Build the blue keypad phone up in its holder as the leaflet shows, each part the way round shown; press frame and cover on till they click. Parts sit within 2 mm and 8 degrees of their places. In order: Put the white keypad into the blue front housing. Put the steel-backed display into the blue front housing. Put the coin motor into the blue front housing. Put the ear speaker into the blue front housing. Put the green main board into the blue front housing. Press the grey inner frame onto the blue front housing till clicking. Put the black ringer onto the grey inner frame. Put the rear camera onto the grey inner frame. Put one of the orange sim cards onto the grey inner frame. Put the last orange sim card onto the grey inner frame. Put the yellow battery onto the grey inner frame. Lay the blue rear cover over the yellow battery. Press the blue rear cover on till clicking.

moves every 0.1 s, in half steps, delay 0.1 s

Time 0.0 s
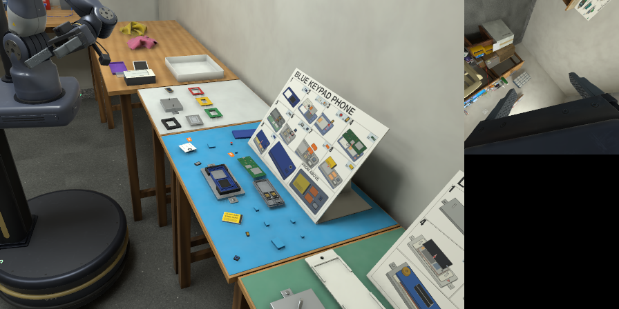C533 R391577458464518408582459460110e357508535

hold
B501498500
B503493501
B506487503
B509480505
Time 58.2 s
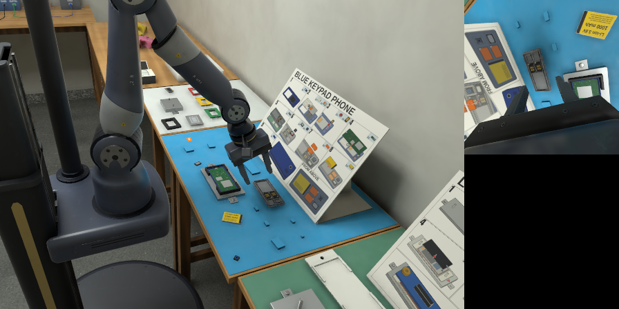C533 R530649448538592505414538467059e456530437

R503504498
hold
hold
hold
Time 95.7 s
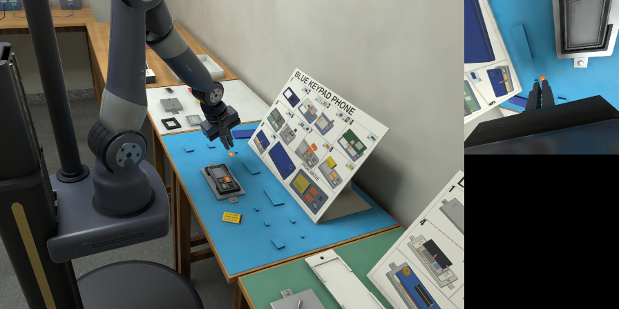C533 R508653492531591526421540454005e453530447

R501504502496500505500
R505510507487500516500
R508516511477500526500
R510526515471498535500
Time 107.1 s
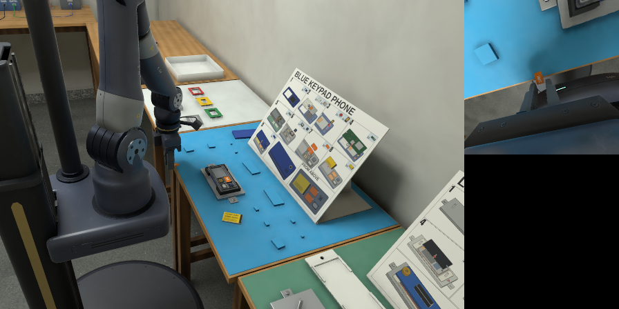C533 R462664477500600500539500408015e445529447

hold
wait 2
R500496500
R504488499
R526470502500506500500
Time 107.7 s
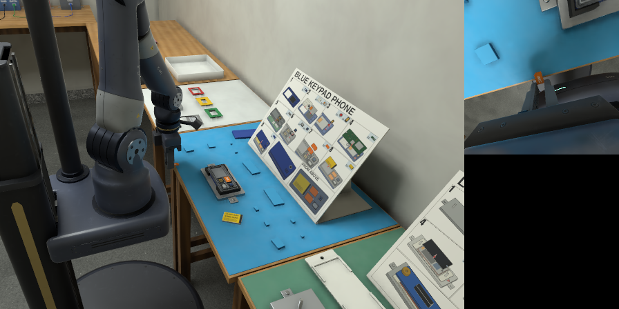C533 R462664477500600500539500408015e445529447

R547454501500520500500
R569452491500546500500
R582458477500572500500
R579470467500584500500
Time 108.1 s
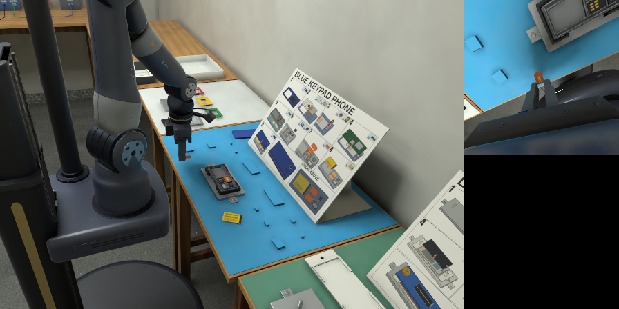C533 R474655476500600501514501401015e442528439

R570482461500588500500
R564490458497588500500
R560496456497588500500
R555504457499588498500
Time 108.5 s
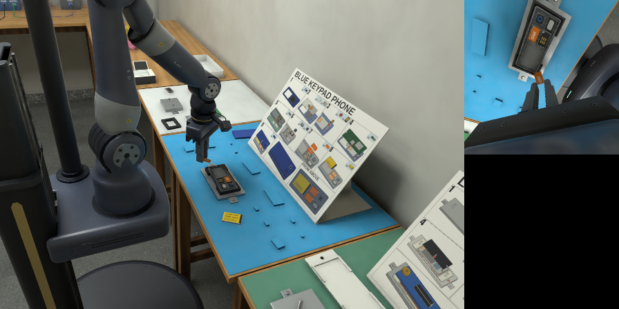C533 R489651468500600500451500413015e443528438

R554510455499586498500
R544522462497572500500
R533530470499554498500
R519526482499528498500
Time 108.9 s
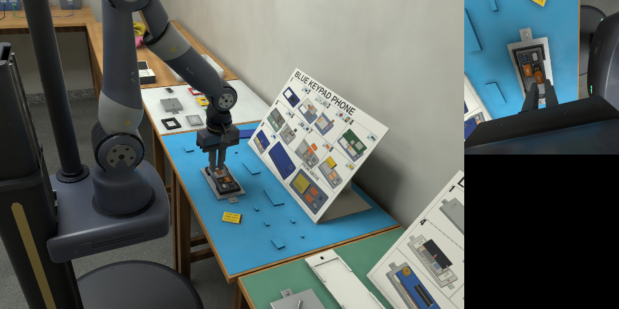C533 R499654460500600500411500454015e451529440

R504516492
R500506500500502500500
R500502500500500500500
hold
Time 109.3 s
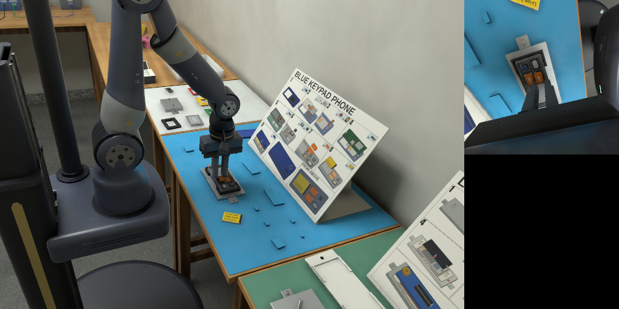C533 R501657458500600500407500462015e455530441

hold
hold
R497502500
R498504501
hold
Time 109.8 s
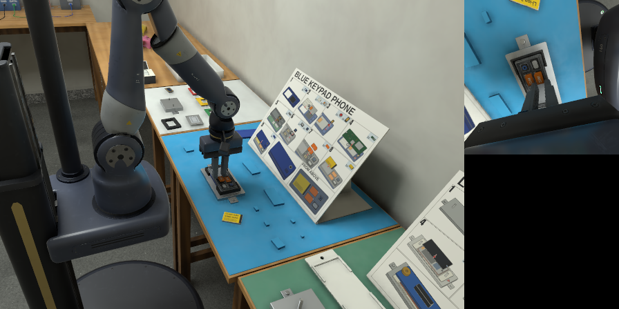C533 R501657458500600500408500461015e456530441

R502502499
hold
R499500498
hold
hold
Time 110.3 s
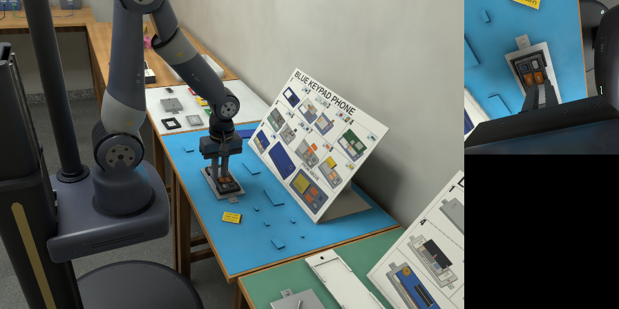C533 R501658458500600500408500461015e456530441

R500500500
hold
hold
R500500500500500500503
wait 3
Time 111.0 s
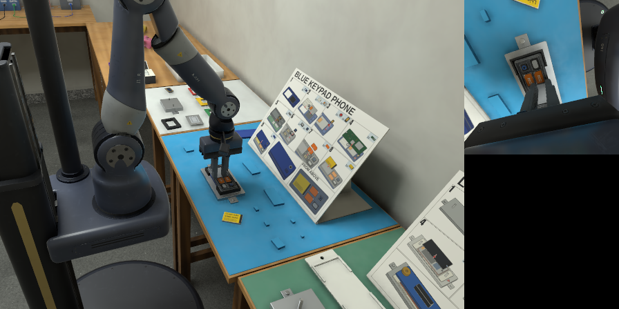C533 R501658458500600500408500461018e456530442

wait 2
R499494498
R499486496500498500500
R502468479498484494500
R506454457496468488500
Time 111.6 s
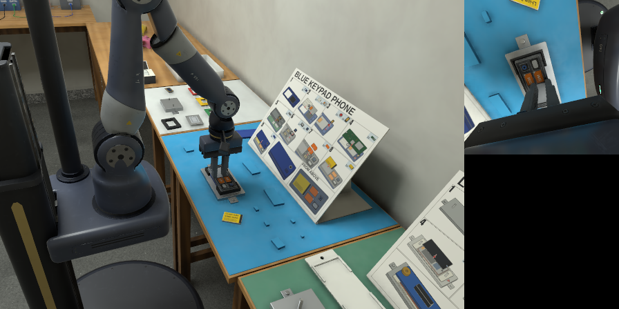C533 R501656458500600500408500461018e455530441

R509460428494446480500
R511476407487428475527
R511492404482424474500
R512502409479428473500
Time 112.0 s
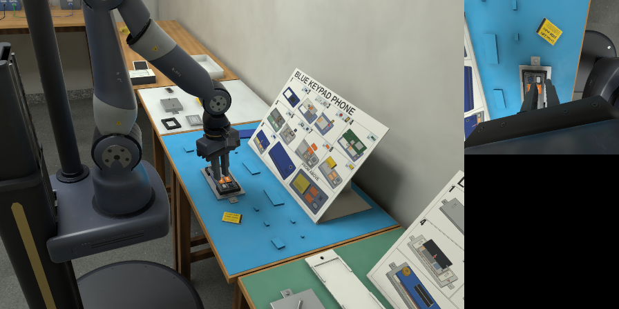C533 R502649444515599498431509429021e439528435

R512512416477436477500
R513518420476442480500
R511518446481462487500
R506512474491486494500
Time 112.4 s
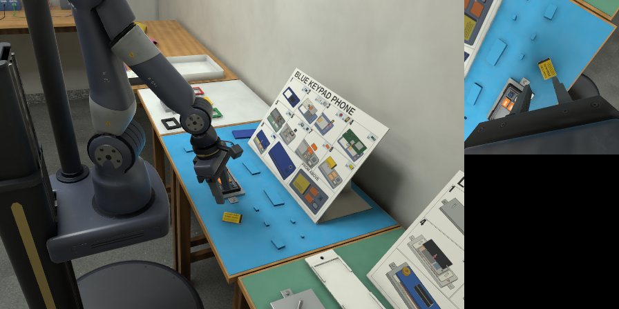C533 R505651426534594495475504403045e436528435

R503506491
R502504496
R502502499
hold
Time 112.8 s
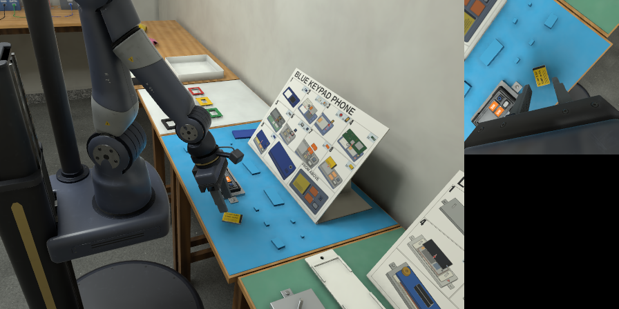C533 R506653422537593494481500402045e439528434

R500500500500498500500
hold
hold
hold
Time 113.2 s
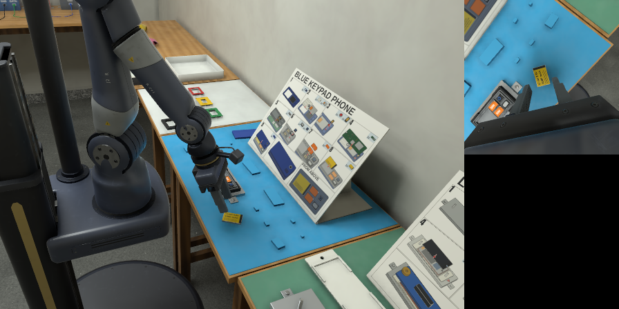C533 R506653422537593494482500402045e439528434

hold
R502500499500500503500
R504502499502500506500
R509510499503500518500
R512520496506500533500
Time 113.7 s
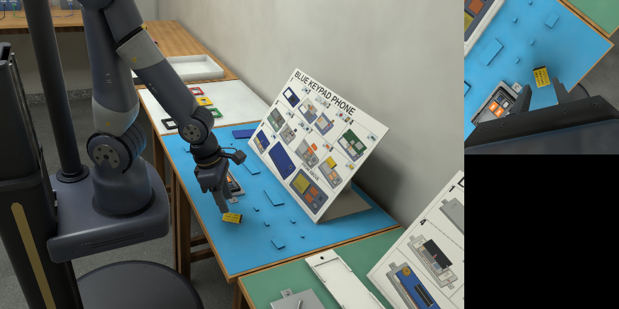C533 R506653422533594494482500402045e441528434

R518530497508500543500
R518536497506500544500
R512536496505500531500
R504530499502500513500
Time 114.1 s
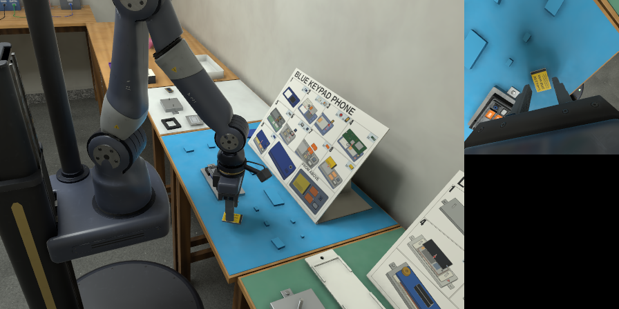C533 R510660422503600499482499402045e460531431

R500520500
R500508500500500500488
hold
hold
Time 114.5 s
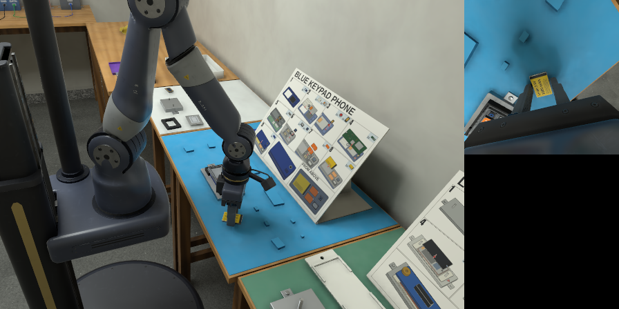C533 R510663422500600500482500402035e468533429

hold
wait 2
R500496500
R500488503500502500500
R496466512500508500500
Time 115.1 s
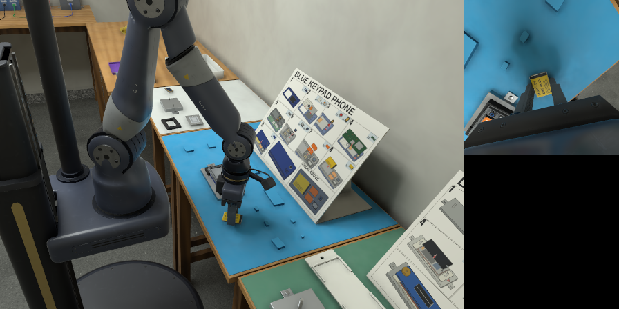C533 R510663422500600500482500402034e468533429

R493448529500516500500
R487448558500538500500
R480458587500558500500
R476474602503568500500
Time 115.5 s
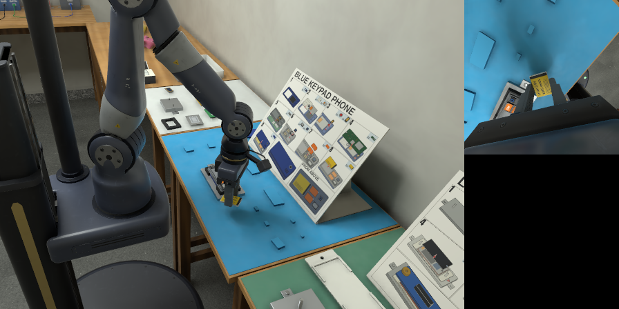C533 R508653431500600499461499408034e457530433

R474488606503572500500
R475500608501572502500
R475510605501570502500
R479524583503554500500
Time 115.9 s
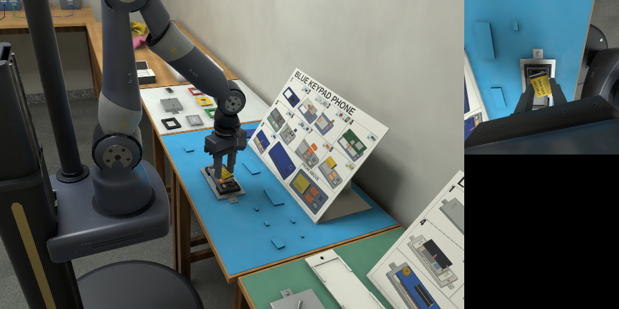C533 R503651454500600499420499440034e451529438

R485532559502538499500
R492526530502520499500
R497514509
R500506500
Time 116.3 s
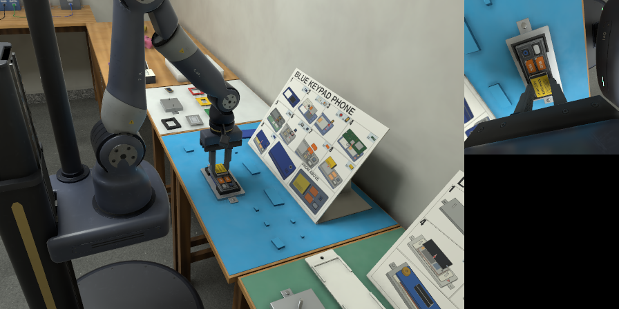C533 R501656465501600499408500461034e456530443

hold
R500500500501500502500
R500500500
hold
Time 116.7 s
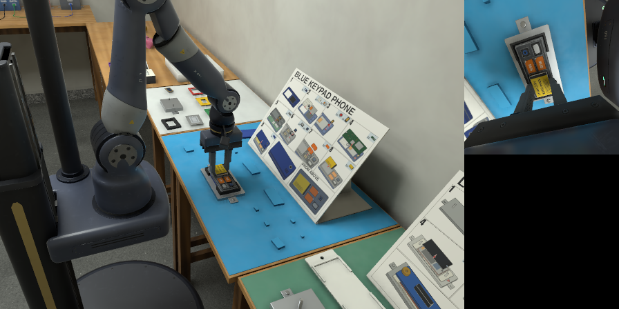C533 R501657465500600500408500461034e457530443

R499500498
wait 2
R500502500
hold
R500502500
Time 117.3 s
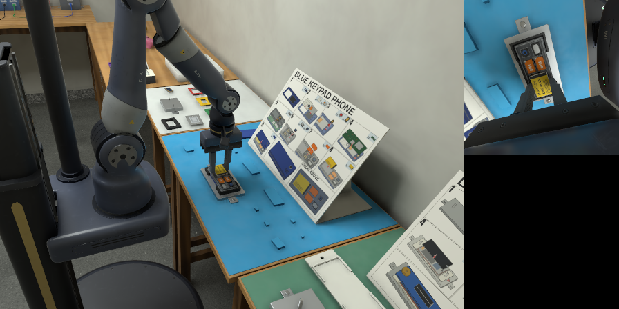C533 R501657465500600500408500461034e457530444

R500502500
hold
R499500498
hold
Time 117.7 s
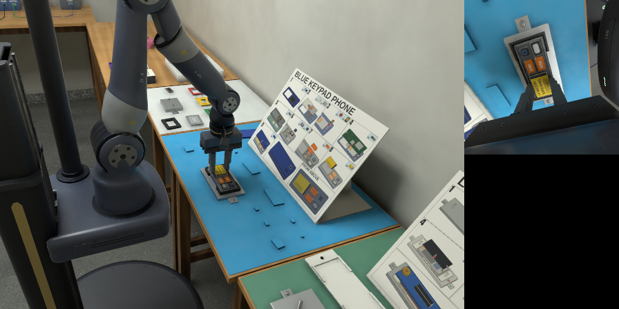C533 R501658465500600500408500461034e457530444

hold
R502500499500500500503
hold
hold
hold
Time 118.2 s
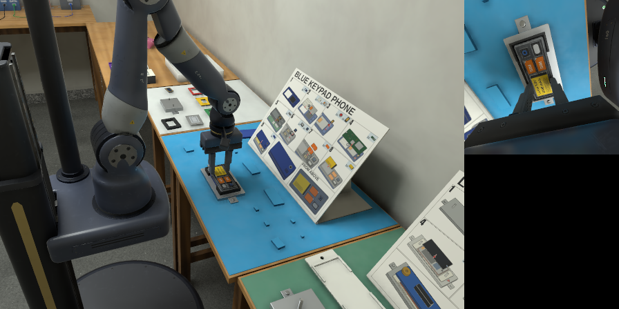C533 R501658465500600500408500461037e458530444

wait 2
R499494498
R500486503
R503464515502492496500
R510444535505480494500
R520444567509456489500
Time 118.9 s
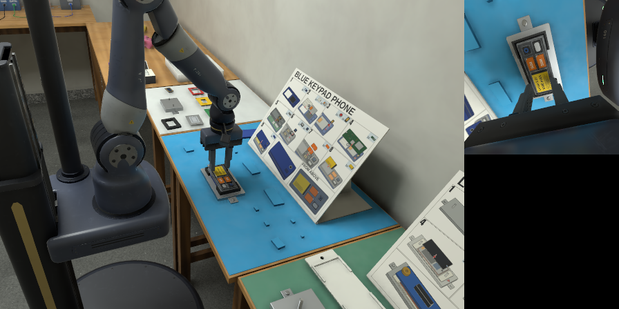C533 R501654467501600501409501459037e454530442

R530458596513434484526
R534476612512422479500
R536490619511420473500
R536500621510420469500
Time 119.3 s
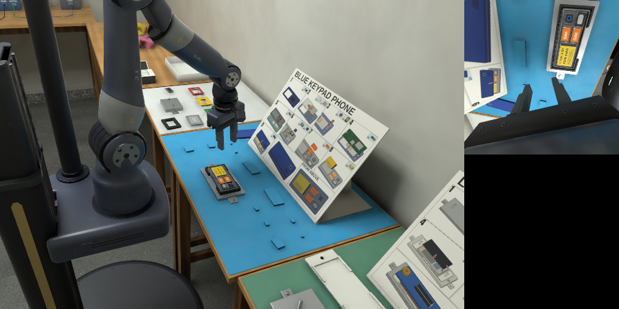C533 R507644485510599511436515425047e451529444

R536508619509420467500
R537516616505424465500
R537522609502432464500
R532528595501446470500
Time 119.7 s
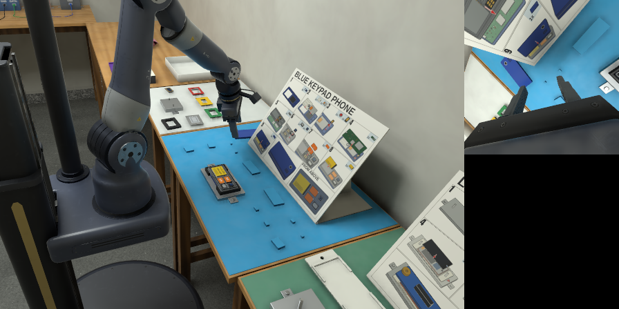C533 R515646512523594525495527404063e458532455

R526532572500462478500
R517524542501480487500
R507512514502492496500
R503504500
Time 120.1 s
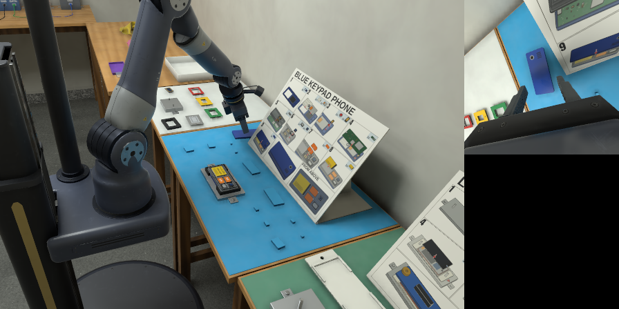C533 R521652528530590533528525407063e465538466

hold
hold
hold
hold
R502500499498500501500
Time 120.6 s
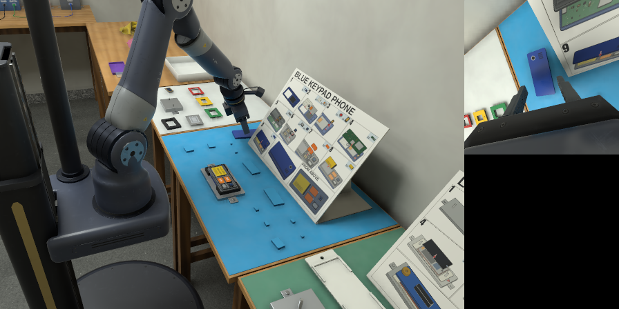C533 R521652528529589534529525408063e466538466

R503502500495500503500
R506508505485500513500
R508516509473500524500
R512526514462500533500
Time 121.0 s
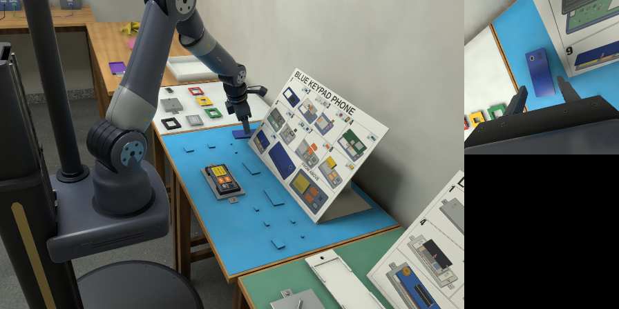C533 R522654529523594526527519406063e468540468

R514532517457500537500
R510534510469500526500
R504532502485500513500
R499520498
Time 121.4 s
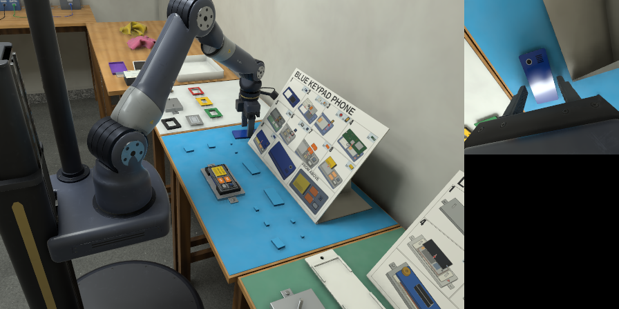C533 R525661532502600501525501403063e478551480

R499510498500500503488
hold
hold
hold
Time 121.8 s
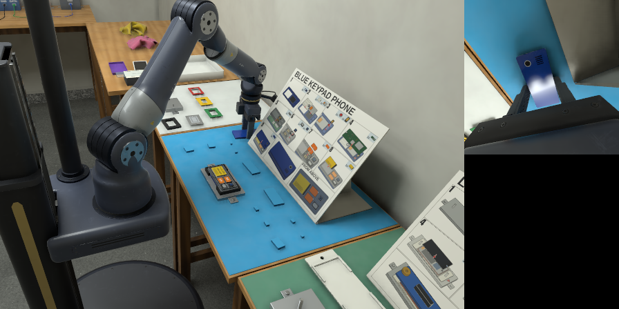C533 R525663532500600500525500403052e480554482

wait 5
R498496497
hold
R499498498
hold
hold
R499494498
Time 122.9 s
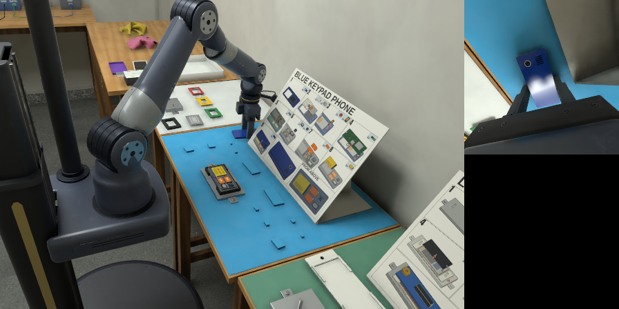C533 R525663532500600500525500403052e480554482

R499486498
R491462501
R481438501
R457430484
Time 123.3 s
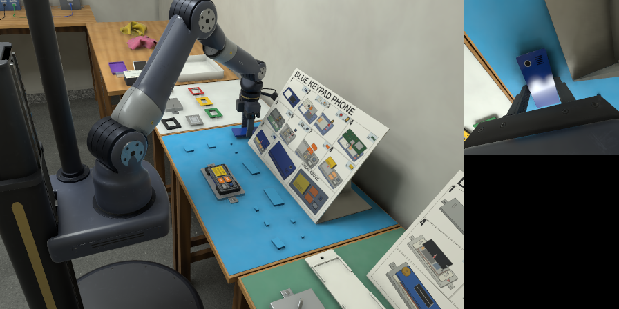C533 R524659533500600500525500403052e479552481

R437440459500504500500
R438460429500524500500
R451480405500544500500
R463492391500562500500
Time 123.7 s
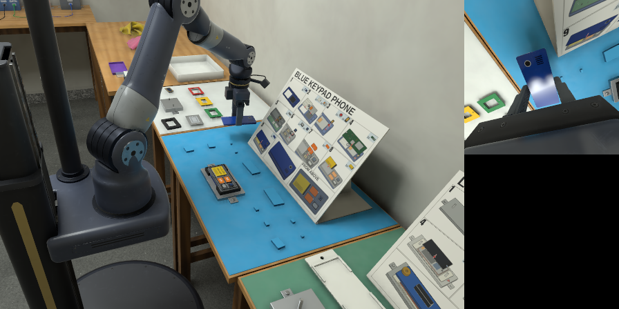C533 R513647524500600500517500402052e468541471

R470498387498572501500
R477504387498576501500
R483506388498576501500
R485508384500576500500
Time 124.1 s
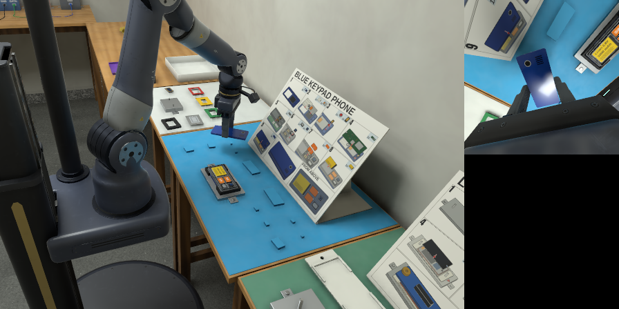C533 R506646501500600500466500406052e460533456

R489512386500574500500
R492516386498570501500
R493518392498562501500
R496526410497548500500
